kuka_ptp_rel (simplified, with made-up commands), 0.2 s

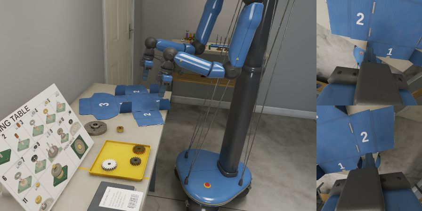R joints -10 7 96 0 -95 6, 505 -141 89, 13 2 -99, 8 -100 -1, 0. L joints -16 -1 107 -3 -98 20, 444 120 95, 14 1 -99, 8 -100 0, 0. Torso joints 815. Base. Camera 700 1349 666, -17 -87 -45, -98 16 6

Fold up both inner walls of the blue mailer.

R: PTP_REL {A1 5.52, A2 2.03, A3 -4.37, A4 0.77, A5 2.38, A6 -5.40}
R: GRIP(1.0)
L: PTP_REL {A1 6.41, A2 1.74, A3 -1.93, A4 0.85, A5 0.45, A6 -6.23}
